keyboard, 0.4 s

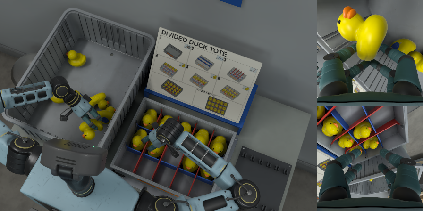R -33 1461 526, -25 94 22, -79 -6 -61, 37, tips 19 -26 132, 19 27 131, -19 26 131, -19 -27 131. L -272 1541 633, 50 82 -28, -45 52 72, 37, tips 18 26 131, 19 -28 131, -19 -7 125, -19 8 126. Base. Camera 1699, -1 91 41, 100 1 0

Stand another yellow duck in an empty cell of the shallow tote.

R> a74 r67 w29 i13 q27 j6 x1 L> d4 r51 w1 k26 q21 j3 x14
